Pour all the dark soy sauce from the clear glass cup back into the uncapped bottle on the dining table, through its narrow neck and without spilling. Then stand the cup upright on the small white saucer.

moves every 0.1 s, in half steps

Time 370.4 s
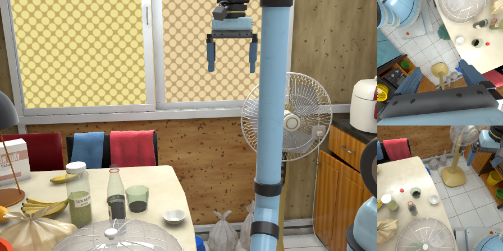C515 R526530489500600500404500527094e591434407

R500498500
R497500503499502502500
R494504511497502503500
R490512524492506506500
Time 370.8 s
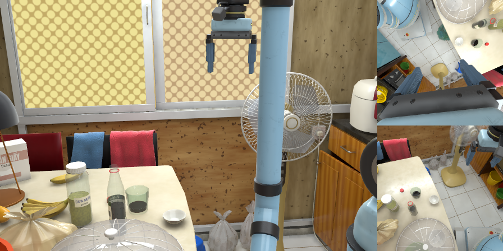C515 R526531491498600498404499528094e591434408

R485524537486510510500
R477538549480516516500
R470552557473520523500
R464564562470522526500
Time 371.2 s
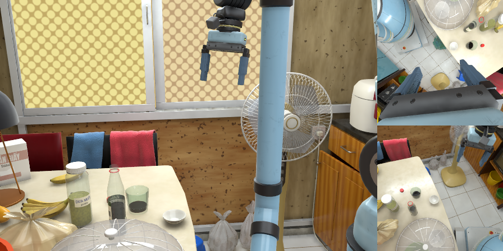C515 R520541502484597482409492540094e582436423

R462570561469524528500
R459576558468526527500
R458580555467526529500
R457584553467524529500
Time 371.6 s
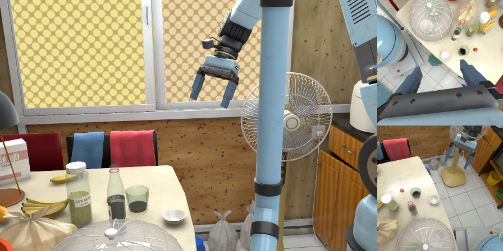C515 R511558514461585465420487559094e573445447

R455586550467526529500
R452592549467526529500
R448594546469526530500
R448598541469524528500
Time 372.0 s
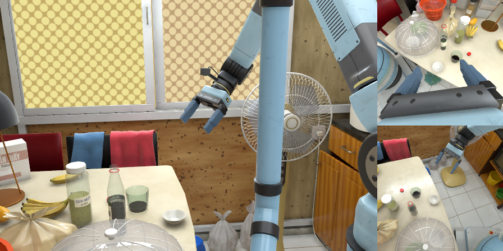C515 R502576524440568457433489574094e568460473

R445600536470522526500e483598611
R444604529473522523500
R441604524476520521500
R441604518479516518500
